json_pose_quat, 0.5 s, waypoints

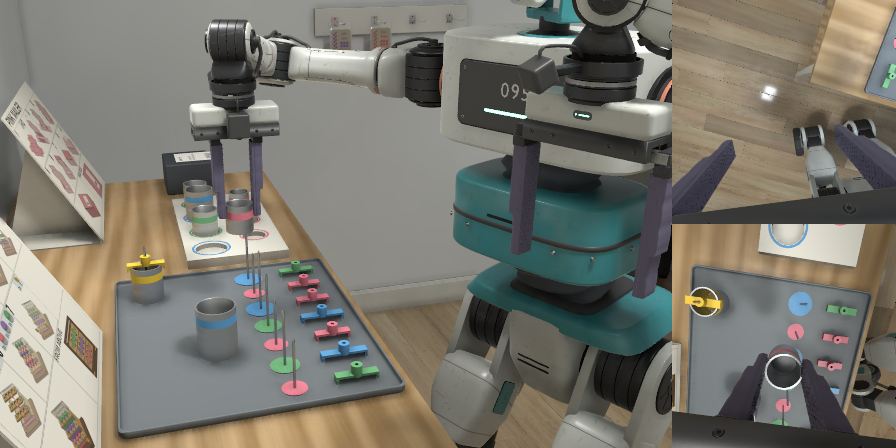R 389 -334 967, 1 0 -100, -91 41 -1, 43. L 362 247 1056, 0 0 -100, 0 -100 0, 128. Base. Camera 991 607 1351, -61 -71 -35, -76 65 -1
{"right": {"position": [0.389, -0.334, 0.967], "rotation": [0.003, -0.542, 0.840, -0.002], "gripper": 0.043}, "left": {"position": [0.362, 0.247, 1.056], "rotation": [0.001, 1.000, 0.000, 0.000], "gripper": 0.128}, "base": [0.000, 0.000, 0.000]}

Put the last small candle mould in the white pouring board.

{"right": {"position": [0.310, -0.436, 0.967], "rotation": [0.000, -0.542, 0.840, -0.001], "gripper": 0.034}, "left": {"rotation": [0.000, 1.000, 0.000, 0.000]}}
